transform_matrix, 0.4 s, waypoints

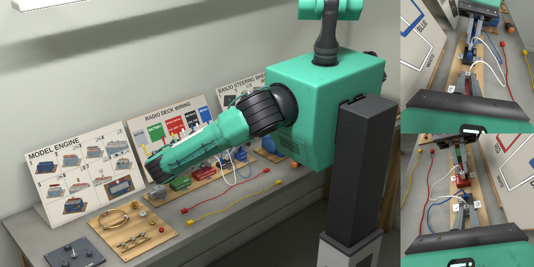R 609 -100 56, 0 72 -70, 100 1 1, 12. L 607 28 60, 2 -78 -62, -100 -2 0, 12. Base. Camera -846 1154 1202, 70 -53 -48, -61 -79 -3
right matrix: -0.015 1.000 -0.003 0.609 0.697 0.013 0.717 -0.100 0.717 0.009 -0.697 0.056; gripper: 0.012
left matrix: 0.010 -1.000 0.016 0.607 -0.622 -0.019 -0.783 0.028 0.783 -0.002 -0.622 0.060; gripper: 0.012
base: 0.000 0.000 0.000

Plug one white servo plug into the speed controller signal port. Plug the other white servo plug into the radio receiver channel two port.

right matrix: -0.014 1.000 -0.003 0.609 0.702 0.012 0.712 -0.099 0.712 0.008 -0.702 0.042; gripper: 0.000
left matrix: 0.013 -1.000 0.013 0.606 -0.628 -0.018 -0.778 0.028 0.778 0.002 -0.628 0.047; gripper: 0.000
